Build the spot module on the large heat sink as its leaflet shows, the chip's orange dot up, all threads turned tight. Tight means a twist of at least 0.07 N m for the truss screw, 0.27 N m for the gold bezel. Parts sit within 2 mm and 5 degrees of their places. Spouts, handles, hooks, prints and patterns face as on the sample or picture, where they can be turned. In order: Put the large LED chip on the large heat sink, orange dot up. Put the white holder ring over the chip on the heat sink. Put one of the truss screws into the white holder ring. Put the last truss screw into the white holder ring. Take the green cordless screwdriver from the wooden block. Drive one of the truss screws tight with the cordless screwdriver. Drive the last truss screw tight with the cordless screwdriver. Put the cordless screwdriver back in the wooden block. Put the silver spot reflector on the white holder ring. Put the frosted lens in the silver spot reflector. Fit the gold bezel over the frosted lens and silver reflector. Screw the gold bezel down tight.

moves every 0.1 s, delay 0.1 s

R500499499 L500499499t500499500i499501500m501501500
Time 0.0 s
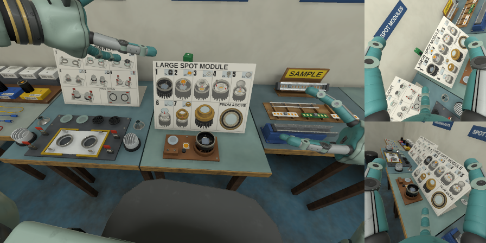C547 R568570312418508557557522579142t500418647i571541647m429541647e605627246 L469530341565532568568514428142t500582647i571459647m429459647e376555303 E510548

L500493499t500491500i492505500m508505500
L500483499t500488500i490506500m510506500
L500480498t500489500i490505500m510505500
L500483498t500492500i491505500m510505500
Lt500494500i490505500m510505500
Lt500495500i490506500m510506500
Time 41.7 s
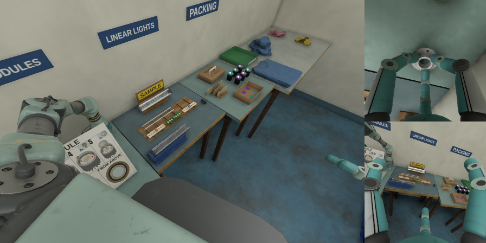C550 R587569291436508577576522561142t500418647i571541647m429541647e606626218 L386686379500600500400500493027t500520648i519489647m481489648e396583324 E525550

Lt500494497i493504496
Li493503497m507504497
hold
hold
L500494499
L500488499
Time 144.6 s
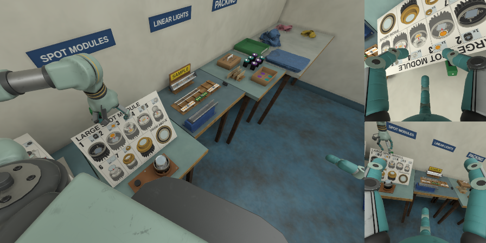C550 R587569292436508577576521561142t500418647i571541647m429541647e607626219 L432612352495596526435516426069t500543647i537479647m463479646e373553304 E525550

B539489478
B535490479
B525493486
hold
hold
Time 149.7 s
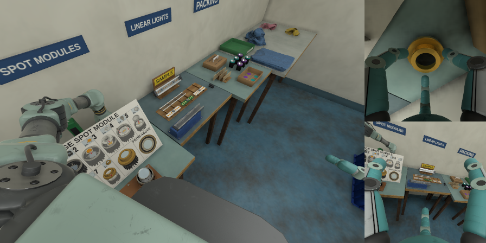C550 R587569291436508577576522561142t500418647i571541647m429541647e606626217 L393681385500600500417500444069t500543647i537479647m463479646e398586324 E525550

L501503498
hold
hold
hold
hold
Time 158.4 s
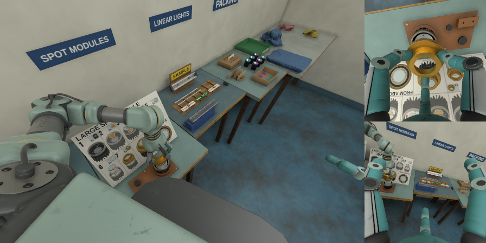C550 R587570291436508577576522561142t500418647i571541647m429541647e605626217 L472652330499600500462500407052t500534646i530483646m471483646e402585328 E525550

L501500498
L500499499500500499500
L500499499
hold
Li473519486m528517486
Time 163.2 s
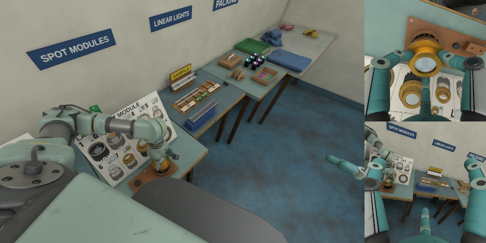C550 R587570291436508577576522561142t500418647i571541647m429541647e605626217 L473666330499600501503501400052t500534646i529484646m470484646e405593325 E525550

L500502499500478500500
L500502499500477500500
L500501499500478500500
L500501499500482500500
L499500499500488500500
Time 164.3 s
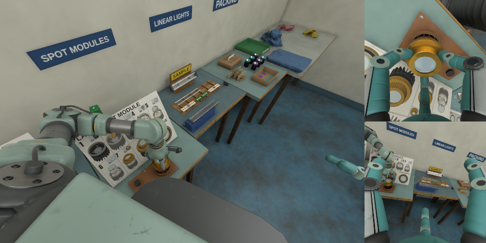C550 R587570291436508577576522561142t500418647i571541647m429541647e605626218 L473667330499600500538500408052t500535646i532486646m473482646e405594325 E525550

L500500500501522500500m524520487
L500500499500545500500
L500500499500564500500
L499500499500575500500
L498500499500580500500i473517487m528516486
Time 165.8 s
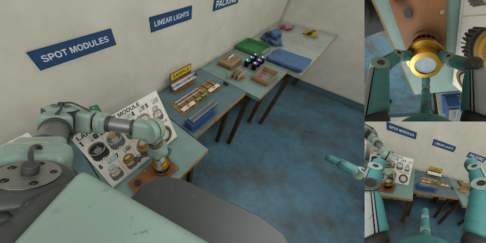C550 R587570291436508577576522561142t500418647i571541647m429541647e605626218 L473667330501600500413501550052t500534646i529483646m470484646e404591327 E525550

L499500501500582500500
L499500501500582500500
L499500501500583500500
L500500501500583500500
L500500501500583500500
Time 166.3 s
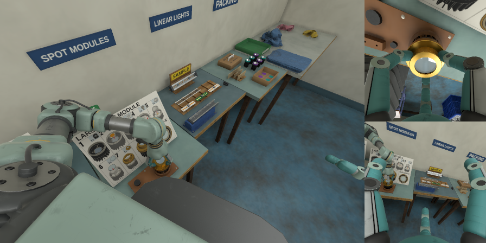C550 R587570291436508577576522561142t500418647i571541647m429541647e605626218 L473667330501600499500501600052t500534646i529483646m470484646e405589328 E525550

L500500501500582500500i474519487m528516486
L500500501500578499500
L500500500500559499500
hold
L500500500501517500500
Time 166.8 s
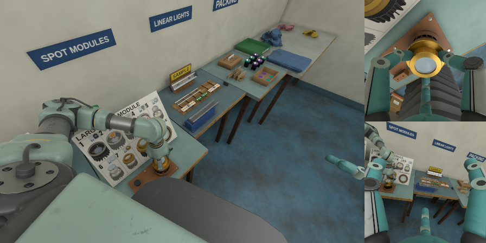C550 R587570291436508577576522561142t500418647i571541647m429541647e605626218 L473667330500600498581501558052t500534646i529484646m470484646e406588329 E525550

hold
hold
L500500500500501500500
hold
hold
Lt500482494i480514491m522512490
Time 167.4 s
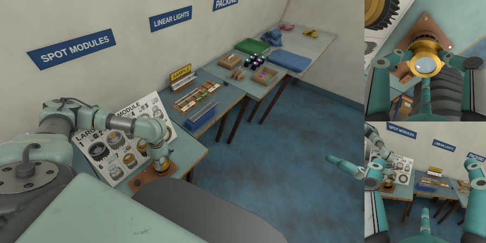C550 R587570291436508577576522561142t500418647i571541647m429541647e605626218 L473667330500600499586501551052t500534646i529484646m470484646e406588329 E525550

Lt500494499i493505498m508504498
Lt500501500i501500500m499500500
Lt500502500i502499500m498499500
Lt500503500i502499500m498499500
hold
L500499500500496500500t500504500i504498500m497498500
L499498499500477500500m497497500
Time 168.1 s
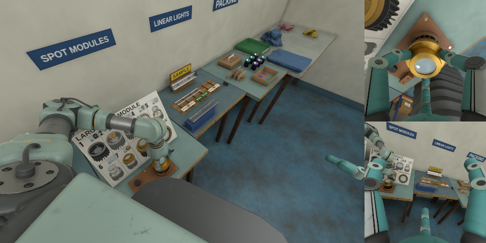C550 R587570291436508577576522561142t500418647i571541647m429541647e605626218 L473667330500600499586501550059t500538646i532482646m467482646e406588329 E525550

L499497499500454500500
L499497498500435500500i502499500
L499498499500425500500
L499499499500421500500e498505496
L500499499500419500500
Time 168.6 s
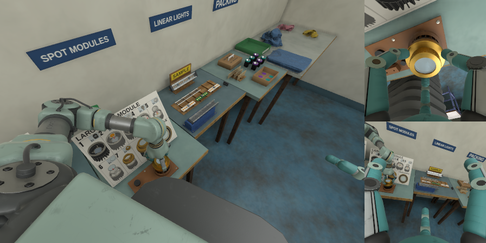C550 R587569291436508577576522561142t500418647i571541647m429541647e605626218 L473667330500600499549501587066t500541646i536480646m464480646e405589328 E525550

L500499499500418500500
L500499499500418500500
L500498499500418500500
L499498499500419500500
L499498499500419500500
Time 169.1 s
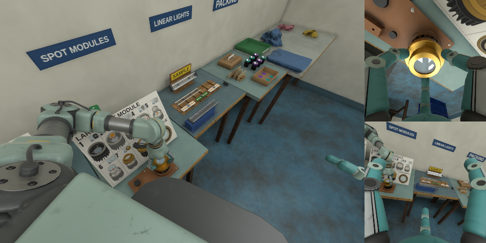C550 R587570291436508577576522561142t500418647i571541647m429541647e605626218 L473667330501600500449501586066t500541646i536480646m464479646e404590327 E525550

L499499499500419500500
L500499499500418500500
L500499499500418500500
L500499499500418500500
L500499499500419500500
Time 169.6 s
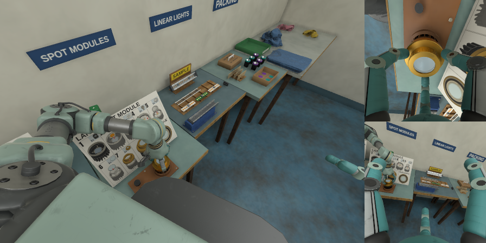C550 R587569291436508577576522561142t500418647i571541647m429541647e605626218 L473667330501600501400501500066t500541646i536480646m464479646e404591326 E525550

L500499499500419500500
L500499499500419500500t500498501i498501501m502501501
L500499499500418500500t500495499i493504499m507504499
L500499499500422500500t500498500i498501500m502501500
L500499499500441500500t500492499i490505498m510505498
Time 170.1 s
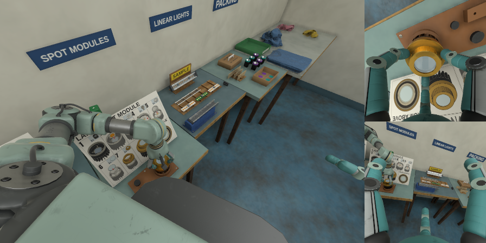C550 R587569291436508577576522561142t500418647i571541647m429541647e605626218 L473667330500600501449501414062t500539646i534481646m466480646e405592326 E525550

Lt500501501i501499501m498499501
Lm498499501
L499499499500494500500t500497500i496502500m503503500
Lt500486496i483509494m517510494
Lt500477492i472516488m528516488
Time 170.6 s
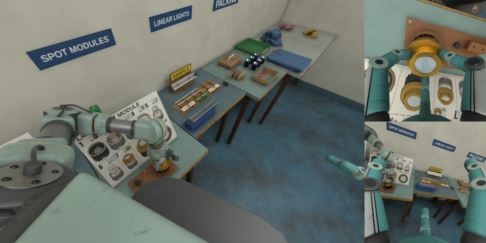C550 R587570291436508577576522561142t500418647i571541647m429541647e605626218 L473667330499600501498501400058t500537647i532482647m468482647e405593326 E525550

Lt500476490i470517485m529517485
L500498499500504500500t500477491m528517486
L500498499500523500500i471516486
L500498499500546500500
L500498500500565500500
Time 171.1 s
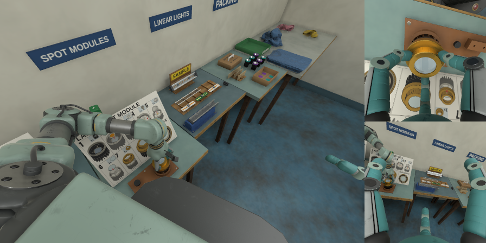C550 R587569291436508577576522561142t500418647i571541647m429541647e605626217 L473667330499600500489500401052t500534646i529483646m471483646e405593326 E525550

L499498500500575500500
L499498500500579500500
L499498499500581500500
L499498499500582499500
L499498499500582500500
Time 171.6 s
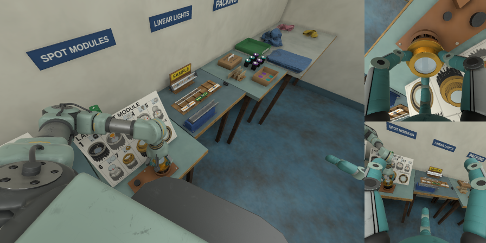C550 R587570291436508577576522561142t500418647i571541647m429541647e605626218 L473667330500600501413500451052t500534646i529483646m471483646e405592326 E525550

L499498499500582500500
L500498499500582500500
L500498500500582500500i473518486m529516486
L500498500500582500500
L499498500500582500500
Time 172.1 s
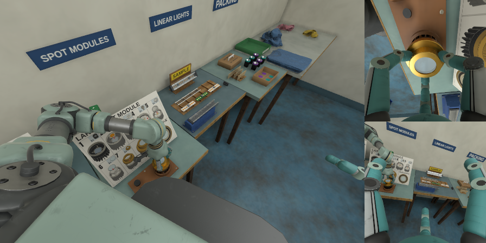C550 R587569291436508577576522561142t500418647i571541647m429541647e605626217 L473667330501600500414501550052t500534646i529483646m471483646e404591327 E525550

L499498499500582500500e501500501
L499498499500582500500
L499498499500582500500
L500498499500582500500
L500498500501582500500
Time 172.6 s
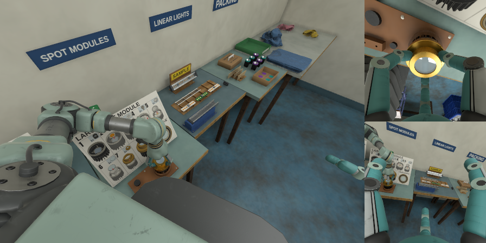C550 R587569291436508577576522561142t500418647i571541647m429541647e605626218 L473667330501600499500501600052t500534646i529483646m471483646e404590327 E525550

L500498500501581500500
L500498500500578500500
L500498500500558500500
L500498500500536500500
hold
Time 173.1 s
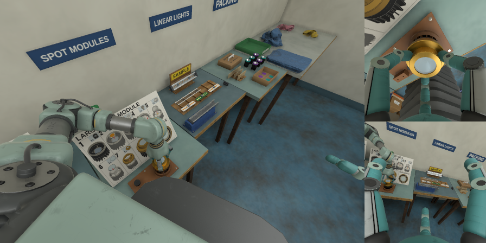C550 R587569291436508577576522561142t500418647i571541647m429541647e605626218 L473667330500600498581501558052t500534646i529483646m471483646e406589328 E525550

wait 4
Lt500483495i479514491m522513491
Lt500494499i492505498m508505498
Lt500501500i501500500m499500500
Lt500502500i502499500m499499500
Lt500503500i503499500m498498500
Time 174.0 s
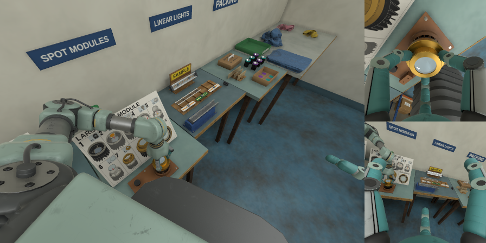C550 R587569291436508577576522561142t500418647i571541647m429541647e605626218 L473667330500600498586501551054t500535646i530482646m469483646e406589328 E525550

hold
Lt500501500
L499499498
L499499498500496500500t500502500i503498500m498499500
L499499498500477500500t500503500
L499499499500454500500m497499500
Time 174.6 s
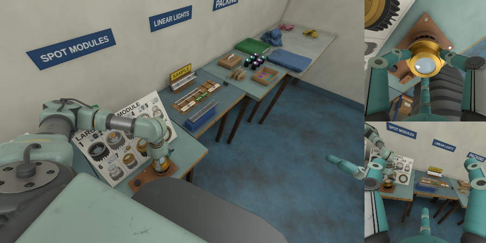C550 R587569291436508577576522561142t500418647i571541647m429541647e605626218 L473667330500600499586501551061t500538646i533481646m467480646e406589328 E525550

L500499499500435500500
L500499499500425500500i501499500
L500499499500421500500
L499499499500419500500
L499499499500419500500
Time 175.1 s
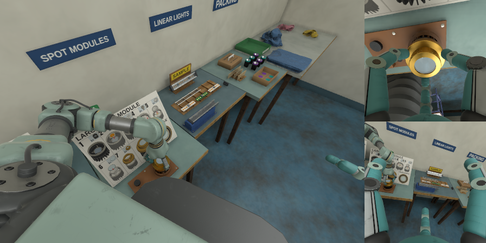C550 R587569291436508577576522561142t500418647i571541647m429541647e605626218 L473667330501600499530501595066t500541646i535479646m464480646e405589328 E525550

L499499499500418500500t500501500
L500499499500419500500
L500499499500418500500
L500499499500419500500
L500498499500418500500
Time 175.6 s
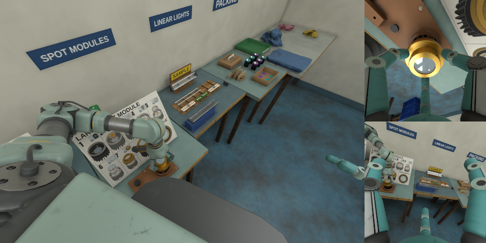C550 R587569291436508577576522561142t500418647i571541647m429541647e605626218 L473667330501600500433501574067t500542646i536479646m464480646e404590327 E525550

L500498499500419500500
L500498499500418500500
L500499499500419500500
L500499499500418500500
L500499499500418500500
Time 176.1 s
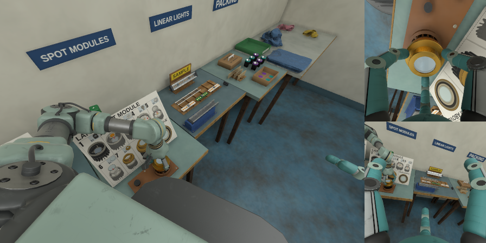C550 R587569291436508577576522561142t500418647i571541647m429541647e605626218 L473667330501600501402501479067t500542646i536479646m464480646e404591326 E525550

L499499499500418500500t500497500i498501500m502501500
L499499499500419500500t500495500i493504499m507504499
L499499499500422500500t500497500i498501500m502501500
L500499499500442500500t500492499i490506498m510506498
L500499499500464500500t500501501i501499501m499499501
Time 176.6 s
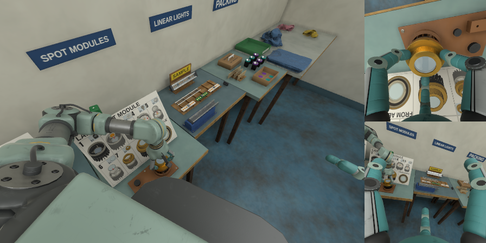C550 R587569291436508577576522561142t500418647i571541647m429541647e605626218 L473667330500600501468501405059t500538646i532481646m468482646e405593326 E525550

Li502499501
Lt500497500i496501500m504502500
Lt500486496i483510495m517510495
Lt500477492i472516488m527516488
Lt500475490i470517485m529517485
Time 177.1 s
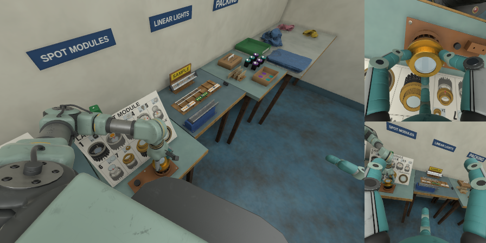C550 R587569291436508577576522561142t500418647i571541647m429541647e605626218 L473667330499600501499501400054t500535647i531482647m470483647e405593326 E525550

L500498499500504500500t500476491
L500498499500523500500
L500498499500545500500
L500498499500564500500
L499498500500575500500
L499498500500579500500
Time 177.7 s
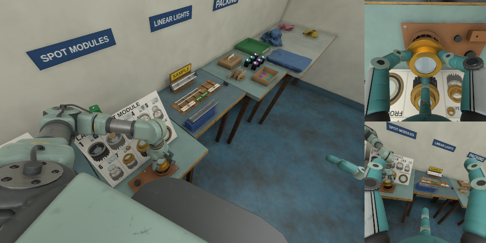C550 R587569291436508577576522561142t500418647i571541647m429541647e605626218 L473667330500600501467501406052t500534646i529482646m471484646e405593326 E525550

L499498499500580500500
L499498499500580500500i472518486m529515486
L499498499500581500500
L499498499500581500500
L499498499500581500500
